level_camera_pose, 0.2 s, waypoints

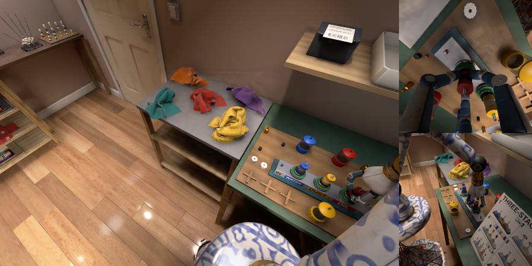R 538 587 206, 1 100 1, -97 0 23, 22, tips 0 -19 146, 16 9 146, -17 10 146. Base. Camera 682, 0 78 63, 100 0 0
R635647302501600501403500523022t500500500i500500500m500500500 B500500500

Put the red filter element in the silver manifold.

R635647302501600501403500523024t500499500i501500500m499501500
